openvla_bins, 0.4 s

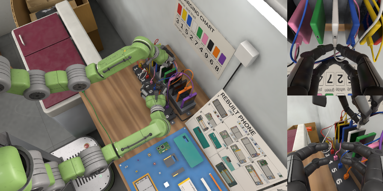R 46 -58 1137, -9 -78 62, 100 -9 3, 24, tips 18 -20 131, 18 20 131, -18 20 131, -18 -20 130. L 129 -186 1143, 55 3 83, -49 -79 36, 2, tips 19 8 147, 18 -10 146, -18 -5 147, -18 5 146. Base. Camera 1172, -2 -42 -91

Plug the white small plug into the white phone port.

128 128 128 128 128 128 48 128 128 128 128 128 128 128 128 128 128 128 128 128 132 136 128 128 128 0 128 125 126 128 131 126 128 132 125 128 124 126 128 128 128
